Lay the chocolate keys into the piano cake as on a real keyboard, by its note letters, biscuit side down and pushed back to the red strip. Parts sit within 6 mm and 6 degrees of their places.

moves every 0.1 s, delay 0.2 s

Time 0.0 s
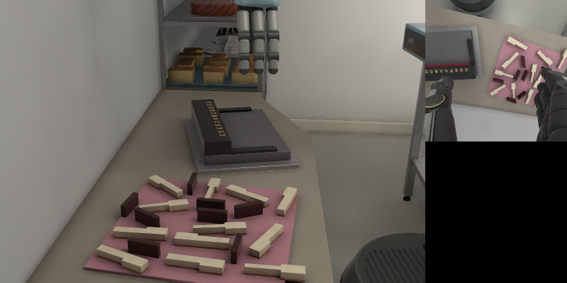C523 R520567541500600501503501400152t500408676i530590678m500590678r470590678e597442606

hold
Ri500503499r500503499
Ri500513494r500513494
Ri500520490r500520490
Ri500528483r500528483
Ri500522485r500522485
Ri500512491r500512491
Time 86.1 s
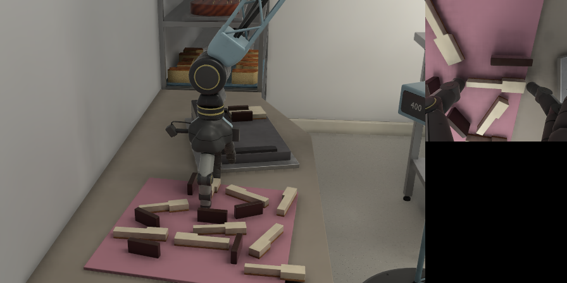C523 R496642527500600502518498598116t500429676i530624657m500569678r470624657e570485515

Rt500506500i500502498m500493501r500502498
hold
Rm500493501
Rt500505500m500493500
Rt500507500m500493500
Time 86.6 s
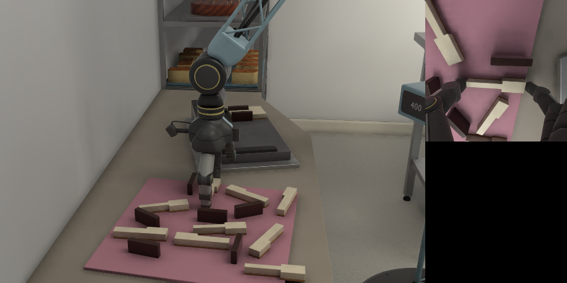C523 R496642527500600502518498598106t500434676i530626655m500563679r470626655e570485515

Rt500509501
Rt500510501
Rt500511501m500493501
hold
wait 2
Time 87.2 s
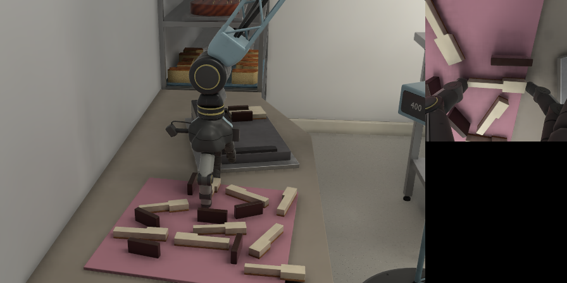C523 R496642527500600502518498598105t500437676i530626655m500565678r470626655e570485515

R500494500
R500486500
R501472502500501500500
R502461507500502500500
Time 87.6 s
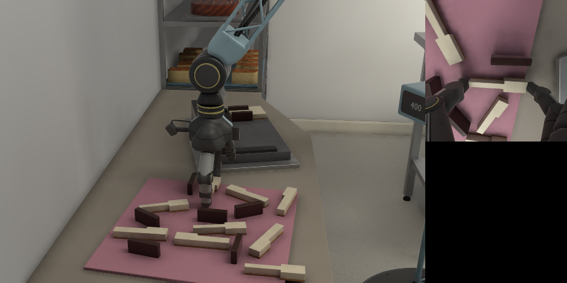C523 R496640527500600502518498598105t500438676i530626655m500566679r470626655e571484515

R505457518501506500500
R509462529501510500500e520477515
R513474543500515499500e514482520
R516486555500519499500
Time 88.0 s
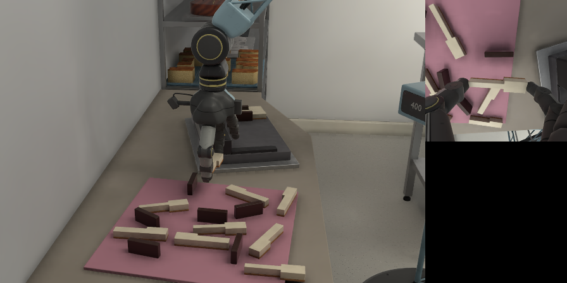C523 R498625532500600502524498597105t500438676i530626655m500566679r470626655e578477517

R518495561500521500500
R519499563500522500500
R519500565500523499500
R519500565501523499500
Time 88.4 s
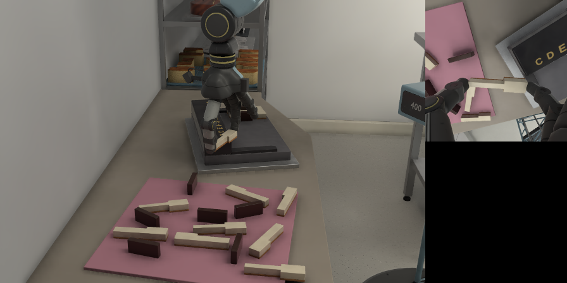C523 R505620558501600502554498584105t500438676i530626655m500566679r470626655e582470528

R520500564501522499500
R520499564501522500500
R519500565501523500500
R519500564500523500500
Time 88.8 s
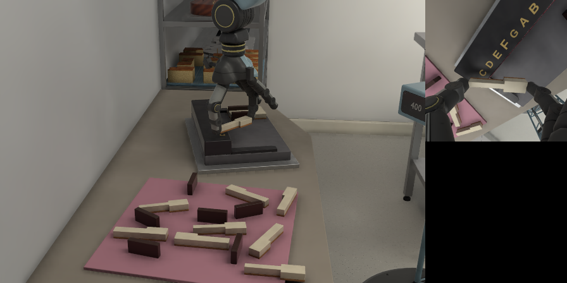C523 R512620582502600501576498565105t500438676i530626655m500566679r470626655e580469535

R519501563500522500500
R519502562501521499500
R517505554501519499500
R514508543501515500500
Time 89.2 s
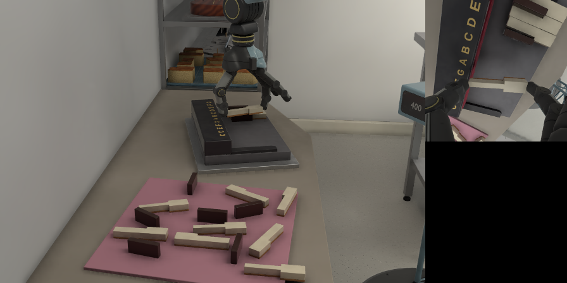C523 R520620609502600500593498537105t500438676i530626655m500566679r470626655e576471546

R509507530501511500500
R505505518501506500500
R502503508500503500500
hold
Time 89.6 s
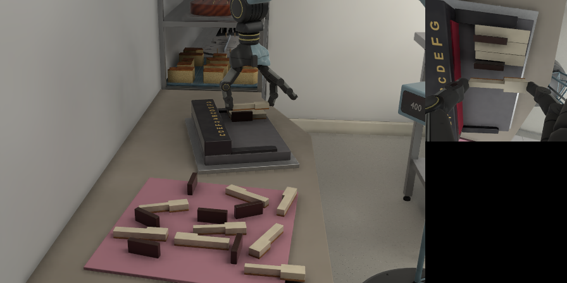C523 R525623626503600500599497517105t500438676i530626655m500566679r470626655e570476555

R500500500501500500500
hold
hold
R501505499
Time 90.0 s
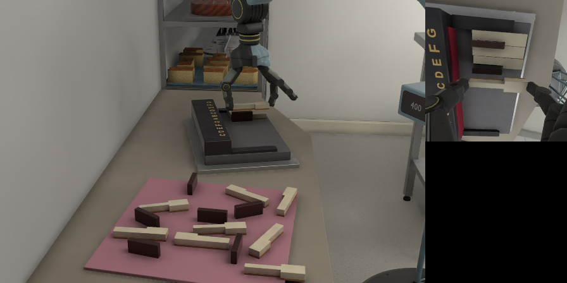C523 R525623627502600501599497516105t500438676i530626655m500566679r470626655e570476555

R501510498499499500500
R501516498
R500518501
R500517503
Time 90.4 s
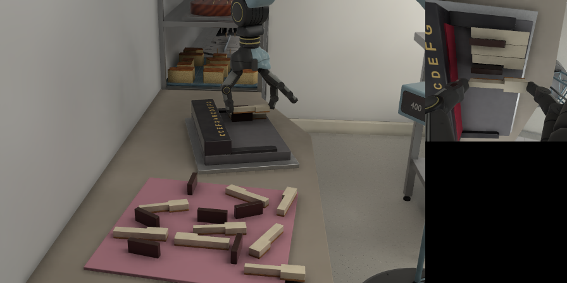C523 R526626626503600500599497517105t500438676i530626655m500566679r470626655e569477555

R500514504
R500509505
R499504505
R499501504
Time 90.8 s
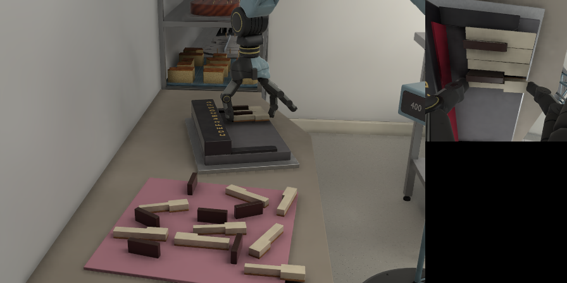C523 R526633628503600500599497517105t500438676i530626655m500566679r470626655e565481559

R500501503
hold
hold
hold
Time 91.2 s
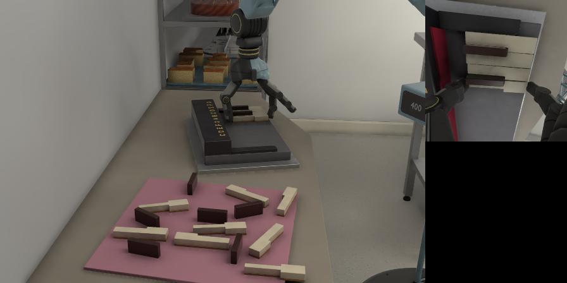C523 R525634629502600500599498517105t500438676i530626655m500566679r470626655e564482560

Rt500494500m500505500
Rt500493499m500506499
Rt500491499m500507499
Rm500504499
Rt500496500m500501500
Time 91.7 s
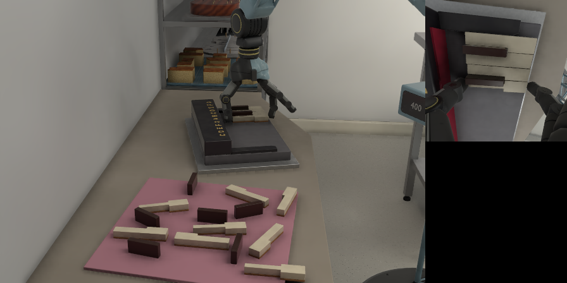C523 R525634629502600500599498517115t500433676i530626655m500571678r470626655e564482560

Rm500498500
Rt500499500
hold
hold
R500493500t500503500i500498502m500496500r500498502
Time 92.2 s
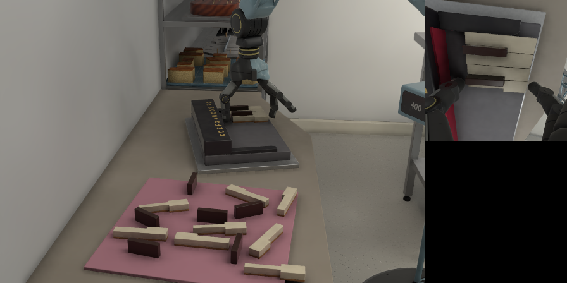C523 R525634629502600500599498517119t500429676i530626655m500572678r470626655e564482560

R500485500t500506500m500492500
R499474498500498500500t500509500m500490500
R498468495500493500500t500509500m500489500
R494473488500485500500t500507500m500489500
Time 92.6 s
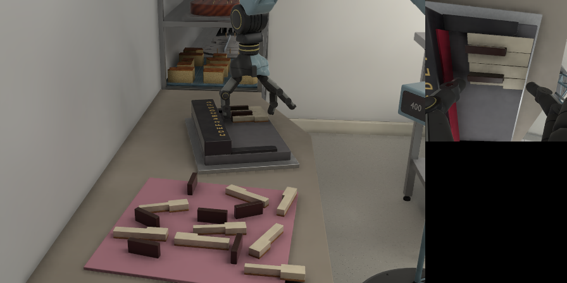C523 R525630629502600500599498517110t500432676i530625657m500566678r470625657e565480559

R492483481500476500500t500506500m500488500
R488493472500464499500t500506500m500489500
R485498466500456499500t500507500m500495500
R483499463500451500500t500508500m500496500
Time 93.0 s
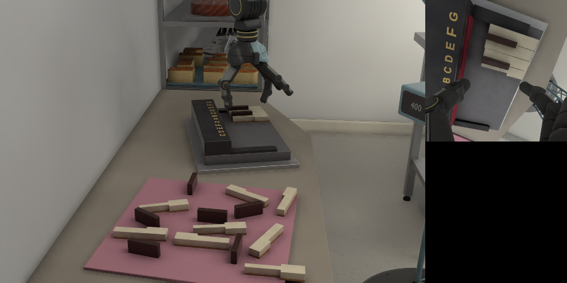C523 R523620623502600501590498543089t500440676i530624657m500553678r470624657e573473555

R483500462500449500500t500508500
R484500461500449500500t500500501i500499501m500493500r500499501
R483500460500449500500t500501500i500501500m500499500r500501500
R483500460500449500500t500503500
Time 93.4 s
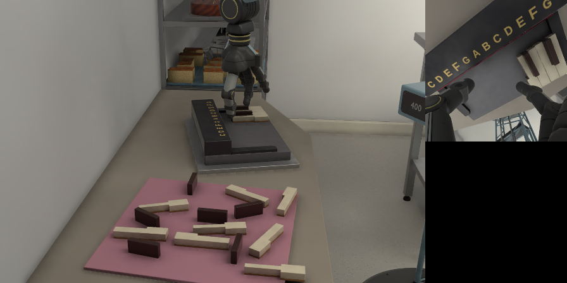C523 R516620608501600503539497592076t500448676i530624657m500548678r470624657e578469554

R483499461500449500500t500505499i500499501m500496500r500499501
R483500461499449500500t500501500i500499500m500501501r500499501
R483500461499449500500t500501500m500500501
R483500461499449500500i500503497m500503500r500502498
